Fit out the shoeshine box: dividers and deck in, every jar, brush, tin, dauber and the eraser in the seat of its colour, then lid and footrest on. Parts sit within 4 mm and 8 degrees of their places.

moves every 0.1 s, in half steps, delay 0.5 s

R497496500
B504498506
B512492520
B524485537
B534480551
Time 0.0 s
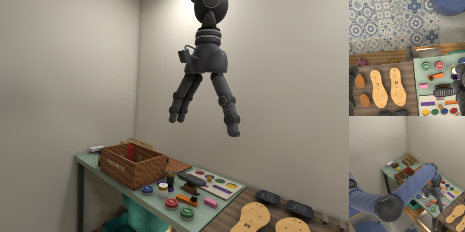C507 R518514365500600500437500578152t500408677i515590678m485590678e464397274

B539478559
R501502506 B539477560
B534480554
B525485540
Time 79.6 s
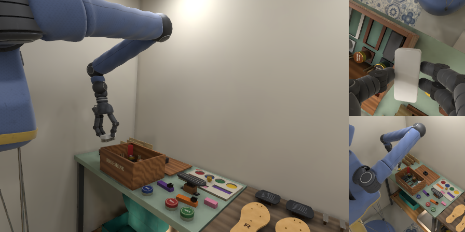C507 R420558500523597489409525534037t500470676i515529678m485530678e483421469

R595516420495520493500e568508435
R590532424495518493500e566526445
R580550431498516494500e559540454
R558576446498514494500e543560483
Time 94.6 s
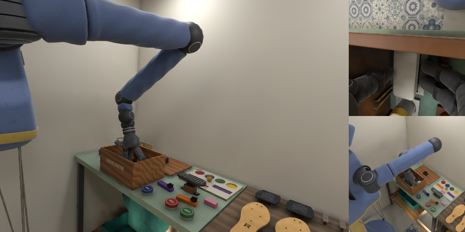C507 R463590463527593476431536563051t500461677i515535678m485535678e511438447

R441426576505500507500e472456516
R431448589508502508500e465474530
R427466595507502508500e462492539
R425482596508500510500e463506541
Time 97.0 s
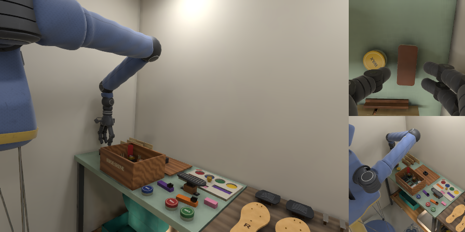C507 R397583549500600500427500569052t500462677i515536678m485536678e467445484

R497516499
R499530498
R500538500
R498534501
R497526499
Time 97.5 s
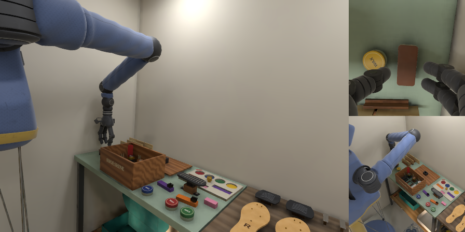C507 R398583549500600500427500569052t500462677i515536678m485536678e467445484

R497520499
R499514498
R500506500
hold
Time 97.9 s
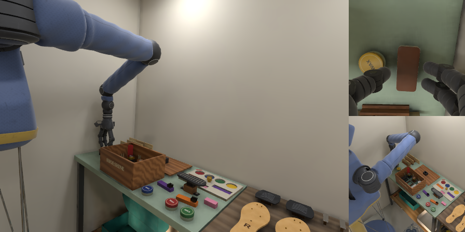C507 R398590549500600500427500569052t500462677i515536678m485536678e466451485

R497498499
Rt500505500i500496500m500496500
Rt500513500i500488500m500488500
Rt500513500i500488500m500488500
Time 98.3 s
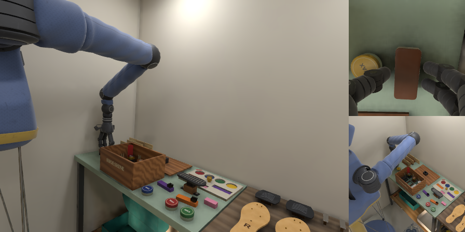C507 R398594549500600500427500569052t500462677i515536678m485536678e466453485

Rt500503499i500498500m500498500
Rt500505498i500497499m500497499
Rt500509496i500494497m500494497
Rt500510497i500493498m500493498
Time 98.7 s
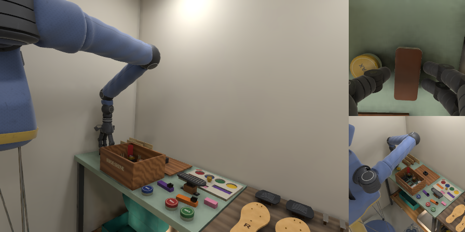C507 R398595549500600500427500569050t500463677i515535678m485535678e466453485

Rt500510497i500492498m500492498
hold
hold
R499484498
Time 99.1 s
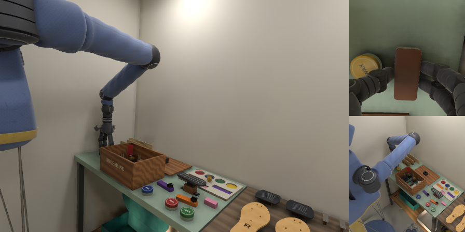C507 R398595549500600500427500569037t500470677i515529678m485529678e466453485

R499468498e503476497
R503442492e513456490
R509420481e522448485
R524400464e542434470
R534400445e559428454
R548406428500498500500e570432443
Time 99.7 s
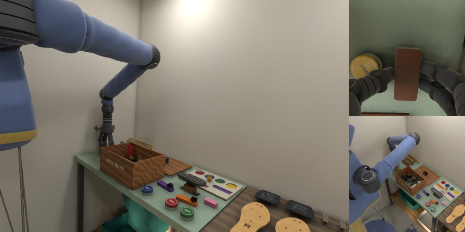C507 R398594549500600500427500569035t500471676i515529678m485528678e466453485

R556418416e578440433
R563438407e582452427
R567456399e583464423
R570474396e585474417
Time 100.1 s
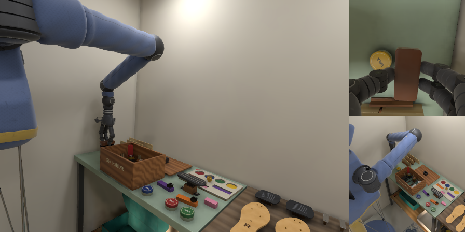C507 R401579545500600500427500569035t500471676i515529678m485528678e472441481

R571490395e582488416
R573506394498498501500e578502416
R571520393e577510414
R568534396e573522416
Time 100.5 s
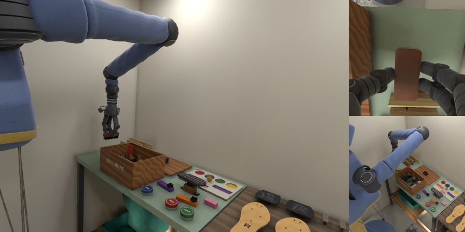C507 R414561525500600502427499568035t500471676i515529678m485528678e493425462

R564548404497500499500e566534423
R559566413e559546433
R552580422e552558442
R537584444e535564464
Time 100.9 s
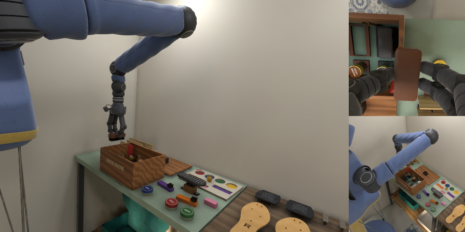C507 R428559506500600502426499568035t500471676i515529678m485528678e506423449

R522580463e524562479
R510560483499498498500e512550493
R501536493e507532497
R497514499e504514498
